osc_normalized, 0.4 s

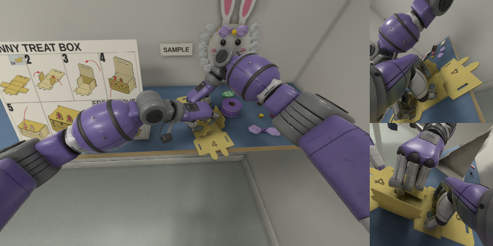R 569 -43 -2, -12 -6 -99, -28 96 -2, 29, tips 16 16 107, 16 78 107, 6 43 74, -10 40 66. L 498 -69 19, 22 -33 -92, -29 88 -39, 9, tips 17 -30 108, 17 -64 108, 6 -43 74, -10 -40 66. Base. Head 1 49. Camera 179 1 398, 66 1 -75, 2 -100 0

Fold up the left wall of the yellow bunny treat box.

[0.000, 0.000, 0.000, 0.000, 0.000, 0.000, 0.34, 0.006, -0.003, 0.005, 0.000, 0.006, 0.000, 0.000, 0.000, 0.000, 0.000, 0.000, 0.000, 0.004, -0.011, -0.061, 0.000, 0.000, 0.000, 0.81, 0.008, -0.002, -0.014, 0.000, 0.000, 0.000, 0.000, 0.000, 0.000, 0.000, 0.000, 0.000, 0.000, 0.000, 0.000, 0.000, 0.000]
